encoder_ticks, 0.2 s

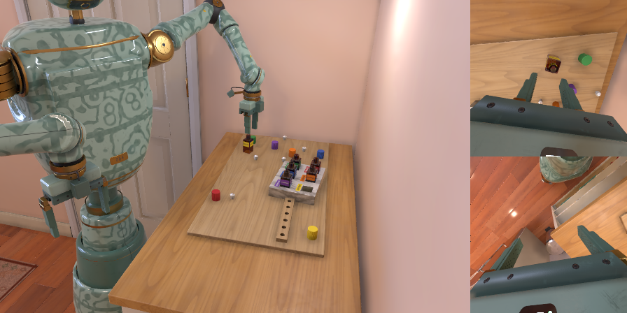R joints 84 57 -93 129 -133 102 -139, 345 -224 1028, 0 0 -100, 0 100 0, 110. L joints 24 113 -65 118 106 -50 33, 220 535 982, 0 0 -100, -17 98 0, 45. Torso joints 422. Base. Camera 1047 -494 1526, -59 67 -45, 75 66 0
3007,2701,985,3521,538,3207,468,110,2324,3334,1310,3388,3250,1473,2425,45,422,0,0,2048

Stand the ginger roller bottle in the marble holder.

3007,2700,985,3519,538,3207,467,110,2324,3346,1271,3394,3237,1514,2396,45,422,0,0,2048
